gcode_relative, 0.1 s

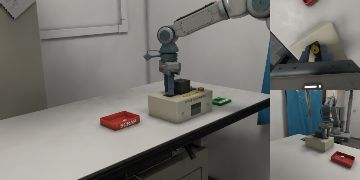R 640 84 113, -1 0 -100, 83 -56 0, 33. Camera -75 1117 431, 64 -73 -24, -76 -65 -4

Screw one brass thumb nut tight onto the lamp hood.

G91 G1 X-0.3 Y-0.3 Z-0.1 A-0.4 B-0.1 C13.0 S39.7
